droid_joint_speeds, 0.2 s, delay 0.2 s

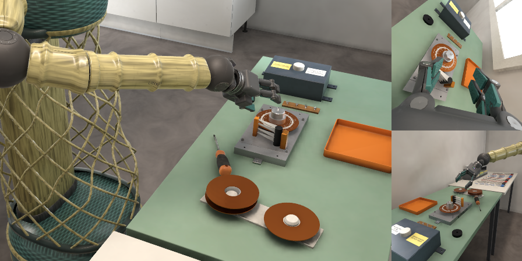R joints 69 56 91 105 -78 -27 106, 765 -119 992, 32 75 -58, 86 3 52, 68. Torso joints 810. Camera 1088 -1362 1701, -32 78 -54, 92 40 3

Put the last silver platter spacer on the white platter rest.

[0.36, -0.66, -0.37, -0.31, -0.44, -0.91, 0.94, 0.39, 0.009]
